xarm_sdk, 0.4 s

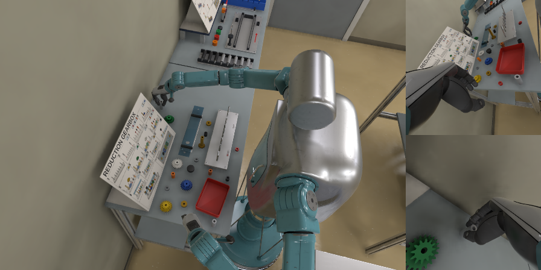R 648 -327 48, 0 0 -100, 99 -17 0, 10, tips 15 30 124, 22 54 126, 4 57 126. L 311 311 179, 0 0 -100, -64 77 0, 34, tips 15 -22 124, 21 -71 125, 4 -72 125. Base. Camera 265 580 1180, 9 -56 -82, -97 -23 5
right.set_servo_cartesian([648.4, -327.3, 47.8, -179.8, -0.1, 80.2])
right.set_gripper_position(92)
right.move_thumb(15.2, 30.1, 124.5)
right.move_index(21.7, 54.0, 126.0)
right.move_middle(3.7, 56.9, 125.6)
left.set_servo_cartesian([311.1, 311.0, 178.9, 179.9, 0.0, -139.9])
left.set_gripper_position(300)
left.move_thumb(15.2, -22.4, 124.3)
left.move_index(21.0, -71.1, 125.5)
left.move_middle(4.3, -71.6, 125.0)
base.move(0.0, 0.0, 0.0)

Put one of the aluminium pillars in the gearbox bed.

right.set_servo_cartesian([640.3, -317.7, 77.8, -179.8, -0.1, 80.7])
right.set_gripper_position(0)
right.move_thumb(15.3, 37.6, 122.6)
right.move_index(20.7, 48.0, 124.0)
right.move_middle(4.7, 54.9, 124.6)
left.set_servo_cartesian([311.1, 311.0, 178.9, 180.0, -0.1, -139.9])
left.set_gripper_position(306)
left.move_thumb(15.4, -21.8, 124.6)
left.move_index(21.0, -71.3, 125.5)
left.move_middle(4.3, -71.8, 125.4)
base.move(-0.1, -0.2, 0.0)
